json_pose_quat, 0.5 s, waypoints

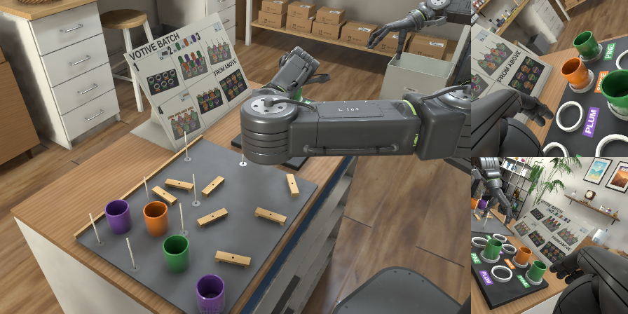R 519 -256 187, -3 44 -90, 59 73 34, 81, tips 13 -10 103, 18 89 104, 3 90 105, -11 90 102, -24 88 86. L 518 183 122, 1 0 -100, -96 27 -1, 70, tips 12 3 105, 20 -80 106, 5 -80 105, -8 -34 55, -18 -33 50. Base. Camera -129 807 662, 63 -46 -62, -59 -81 1
{"right": {"position": [0.519, -0.256, 0.187], "rotation": [0.085, -0.299, -0.927, -0.211], "gripper": 0.081, "thumb": [0.013, -0.010, 0.103], "index": [0.018, 0.089, 0.104], "middle": [0.003, 0.090, 0.105], "ring": [-0.011, 0.090, 0.102], "little": [-0.024, 0.088, 0.086]}, "left": {"position": [0.518, 0.183, 0.122], "rotation": [0.001, -0.604, 0.797, -0.003], "gripper": 0.070, "thumb": [0.012, 0.003, 0.105], "index": [0.020, -0.080, 0.106], "middle": [0.005, -0.080, 0.105], "ring": [-0.008, -0.034, 0.055], "little": [-0.018, -0.033, 0.050]}, "base": [0.000, 0.000, 0.000]}

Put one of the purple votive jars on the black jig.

{"right": {"rotation": [0.085, -0.299, -0.927, -0.210]}, "left": {"position": [0.504, 0.397, 0.127], "rotation": [0.001, -0.709, 0.705, -0.001], "ring": [-0.008, -0.034, 0.056], "little": [-0.018, -0.034, 0.049]}}
